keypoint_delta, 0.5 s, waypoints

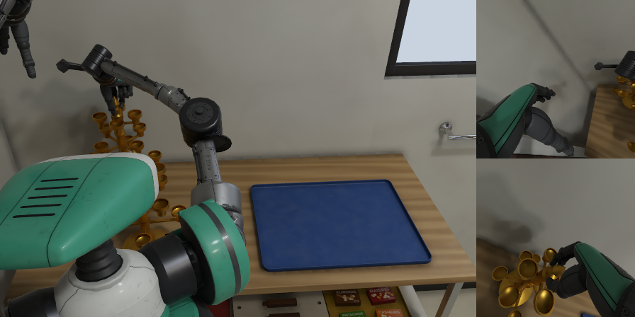R -350 666 1177, 1 100 0, 9 0 100, 23, tips 17 31 124, 24 69 125, 7 69 125, -10 42 57, -22 42 51. L -441 380 860, -9 99 8, 75 12 -65, 96, tips 15 12 123, 21 -106 124, 4 -106 125, -13 -107 122, -28 -104 102. Base. Camera 967, 1 58 81, 100 -1 0

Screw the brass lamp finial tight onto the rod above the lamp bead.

R503500501523499527473500471t499515495i499493498m499493498r500499504l501498504 L501500501500500499500500499 B500500500
